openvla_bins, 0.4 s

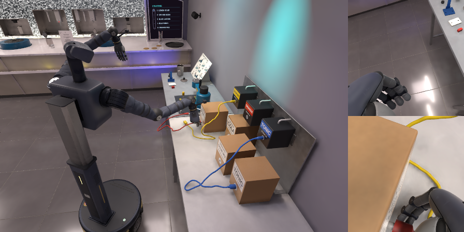R 206 50 1632, 29 41 87, 4 90 -44, 19, tips 15 29 124, 25 63 125, 6 64 126, -10 43 56, -22 42 51. L -389 -469 1594, 39 88 26, 30 15 -94, 44, tips 15 -17 124, 21 -76 126, 4 -76 125, -12 -77 121, -28 -79 109. Base. Camera 1015, 0 -83 -56

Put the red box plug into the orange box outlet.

133 126 130 130 129 129 12 129 134 124 128 125 127 128 124 125 128 128 128 128 128 128 128 128 128 128 128 128 116 128 128 128 128 128 128 128 128 128 128 128 128 128 128 128 128 128 128
